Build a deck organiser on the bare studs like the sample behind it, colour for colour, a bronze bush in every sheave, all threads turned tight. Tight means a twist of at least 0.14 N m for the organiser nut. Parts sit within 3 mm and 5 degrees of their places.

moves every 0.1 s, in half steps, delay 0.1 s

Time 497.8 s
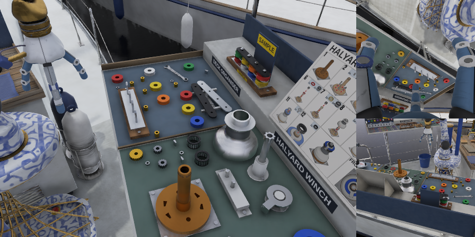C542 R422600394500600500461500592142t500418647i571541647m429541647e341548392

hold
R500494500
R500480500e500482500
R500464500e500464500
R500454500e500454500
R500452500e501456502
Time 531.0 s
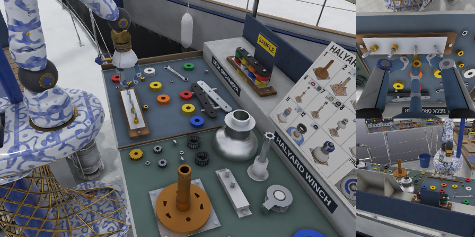C542 R450650472501600500524500597012t500487646i514508646m489506646e399532440

R504520498
R499522498
R499532498
R500544500
R501552502
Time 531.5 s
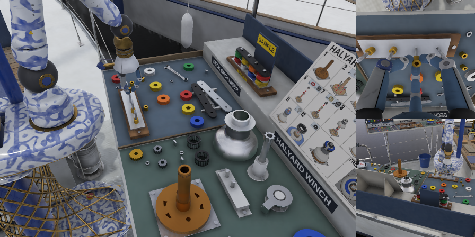C542 R451657471499600501524500597012t500487646i514508646m489506646e405534446

R500554500
R499544498
R500530500
R500514500
hold
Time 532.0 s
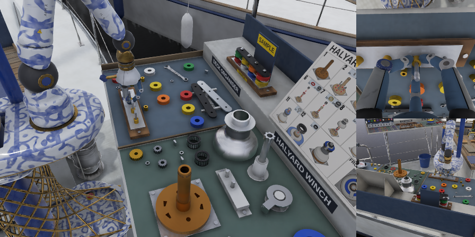C542 R451668471499600501524500597012t500487646i514508646m489506646e413537453

Ri486492492m512492493
hold
Rt500508496i490494494m509494495
R500502500500506500500t500503499i497498499m504498499
R500500500500512500500t500499500i501500500m500501500
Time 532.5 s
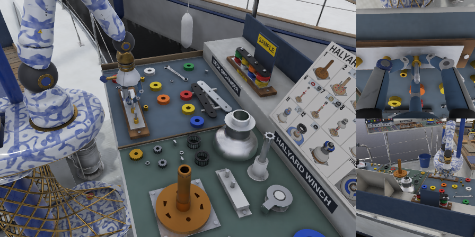C542 R451669471499600501524499597012t500486646i514508646m489506646e413537453

R500488500t500499500i501501500m499501500
R500472500t500498500i501501500m498501500
R499444498t500498500i502501500
R498422501500502500500t500494500i505503500m494503500
R498412510500506500500t500489500i509506500m489506500
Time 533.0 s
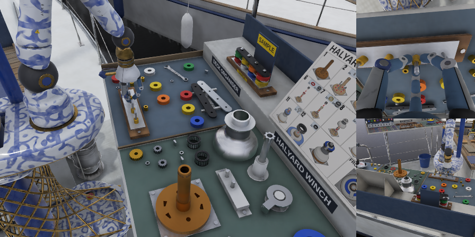C542 R451663471499600501529499596017t500484646i516509646m487508647e408535449

R498416523498512501500t500486500i512507500m486508500
R495444551498516501500i508505500
R491474579498518501500t500494500
R490504596500520500500
R488522596500522500500
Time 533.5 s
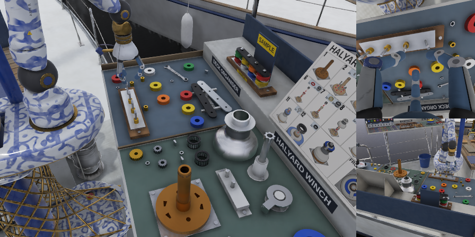C542 R450646484499600500541500591047t500469647i528516646m473516647e401533445

R488540592500522500500
R488552587502522499500e524526579
R490560578502520499500
R491562564502518499500
R495554540502512499500
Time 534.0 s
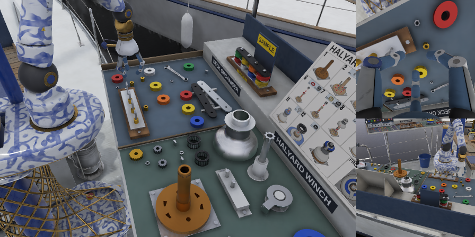C542 R447658507500600499558501582048t500468647i528516646m473516647e408540466

R498540519
R501520506503502501500
R501508502
R500500500502500499500
hold
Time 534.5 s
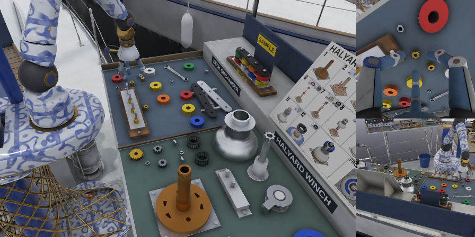C542 R446666511499600500561501579048t500468647i528516646m473516647e410542470

R501502497t500503500i498499500m503498500
R502522499t500505500i496498500m505497500
R500542500t500505500
R500542500t500505500i496498500m505497500
R499530498t500505500i496498500m505497500
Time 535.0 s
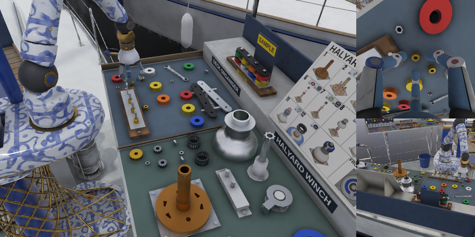C542 R446670511500600500561500579040t500472647i525515646m476514647e412544473

R499516498t500505500i496498500m505497500
Rt500505500i496498500m505497500
Rt500505500i496497500m505497500
Rt500505500i496497500m505497500
Rt500505500i496497500m505497499
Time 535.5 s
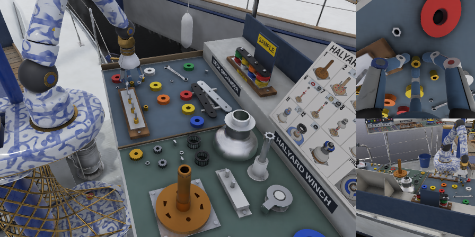C542 R446674511500600500561500579026t500480647i520512646m483510647e414546475

Rt500505500i496498500m505497499
Rt500505500i496498500m505497500
Rt500505500i496498500
R500492500t500501499i499499499m501499499
R500482500t500505497i493496496m506496495
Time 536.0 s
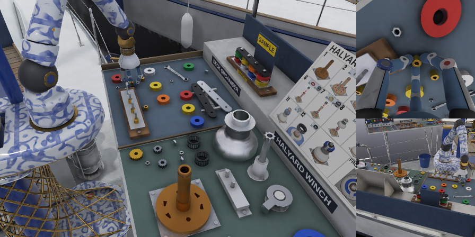C542 R446674511500600500561500579015t500486647i516509647m488507648e414546475

R499466498500494500500t500508495i488493493m512493492
R500450496500488500500t500511495i486492493m514492492
R500438480500480500500i487492493m513493493
R500432462500472500500t500510495m512494493
R499438443500468500500
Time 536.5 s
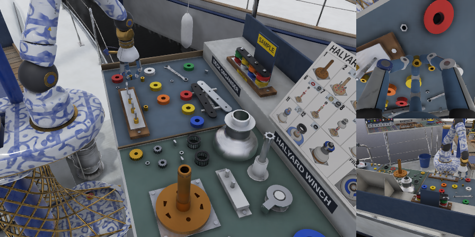C542 R446664509500600500554500584012t500487646i515509646m490506646e410541467

R499450432498468501500
R499460428498468501500
R500468429498470501500
R501480442497480499500
R500490458
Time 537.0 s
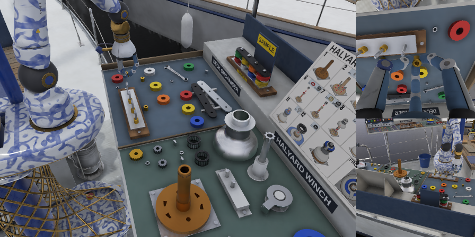C542 R446651492500600501528499596012t500487646i515509646m490506646e403534449

R499496479498498501500
hold
hold
hold
R504510500500500504500
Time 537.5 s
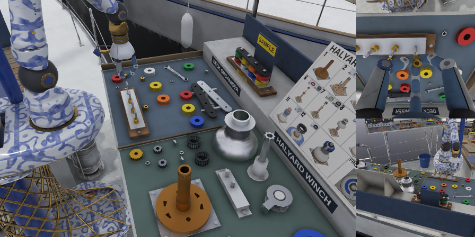C542 R446650486500600500524500597012t500487646i515509646m490506646e401533445

R509520500500500509500
R509522500
R504522498
R499532498i487491493m512495494
R500544500
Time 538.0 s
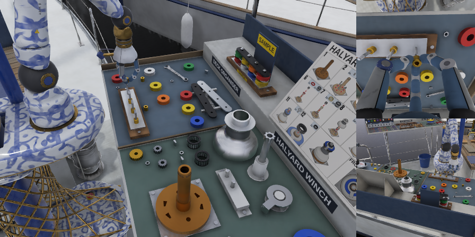C542 R447654486496600500524501597012t500487646i515509646m490506646e405534449

R500552500
R500554500t500508496i488493494m509496495
R500544500t500507497i489494495m507496496
R500530500t500508496i488493493m509495495
R500514500t500507496i489494494m508496496
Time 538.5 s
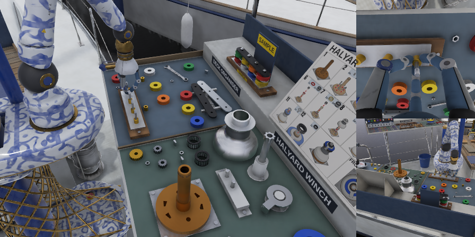C542 R447667486496600499524502597012t500487646i516508646m490506646e412538457

Rt500507497i490494495m507497497
Rt500508496i489493494m508496495
Rt500509496i487493494m510495495
Rt500507497i490494495m508496496
R500502500500494500500t500502499i496498499m503499499
R500500500500488500500t500499500i501500500m499500500
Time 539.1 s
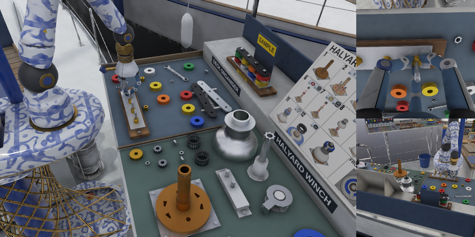C542 R447669486496600500523501597013t500487646i515508646m490506646e413538458

R500486500t500498500i501501500m499501500
R500468500500496500500t500498500i502501500m498501500
R500436500t500498500i502501500m498502500
R502410499t500494500i505503500m494504500
R515412495500496500500t500488500i509506500m488507500
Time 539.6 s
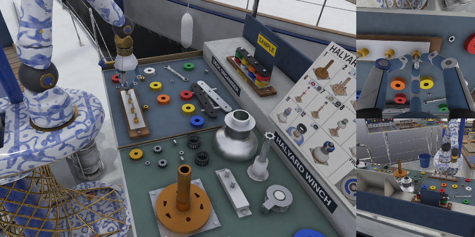C542 R447656486496600500518501598020t500483646i519510646m487508646e406535450

R532432489500492500500t500484500i513508500m484509501
R564472481500490500500t500482500i516510500m482510501
R589510473499488498500t500482500i517510500m482510500
R601530470499486498500t500483500i515509500m484509500
R602534467499484498500i509505500e565526540
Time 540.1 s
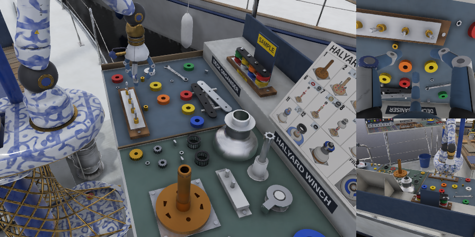C542 R462650482496600500510501600066t500460647i537521647m466520647e408535449

R604534466500484496500i503502500
R604534468500486496500
R604534466500486496500
R602534467500486496500
R600534468500486496500
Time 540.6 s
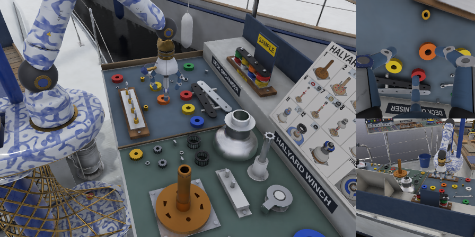C542 R492660472498600499494500600082t500451646i543525647m458525647e432546456

R595532471501488497500
R574524478501492497500
R550516485501496497500
R525508492
hold
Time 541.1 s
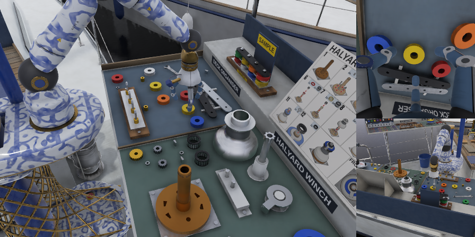C542 R509666467499600500488500599082t500451646i543525647m458525647e444554456

hold
hold
R500500500
R500504500t500503500i498499500m502498500
R500522500499498498500t500505500i496497500m504497500
R500542500t500505500
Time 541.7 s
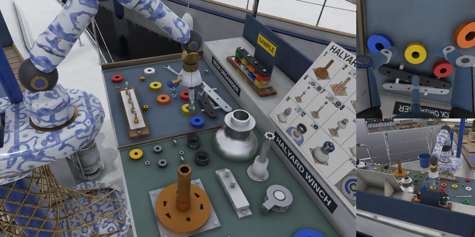C542 R509666467499600500488500599082t500451646i542525647m458524647e445555456

R499542498t500505500i496497500m504498500
R499530498t500505500i495498500m504498500
R500516500t500505500i495498500m504498500
R500506500t500505500i495498500m504498500
Rt500505500i496497500m504497500
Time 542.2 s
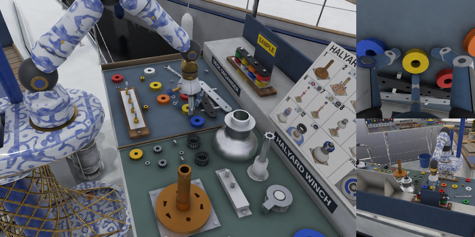C542 R509675466500600500487500599067t500459647i536521647m464521647e448559457

Rt500505500i496497500m504497500
Rt500505500i495497500m505497500
Rt500505500i495497500m505498500
Rt500505500i495497500m505498500
R500498500t500505500i495497500m505498500
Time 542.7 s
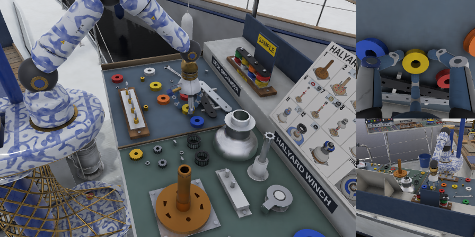C542 R509675466500600500487500599053t500467646i530517647m470517647e448559457

R500490500t500505500i495497500m505497500
R500480500t500502499i496498499m503498499
R497462499t500506498i491495497m508495497
R491444495500498500500t500510496i486492494m514492494
R467438482500496500500t500511496i485492494m514492494
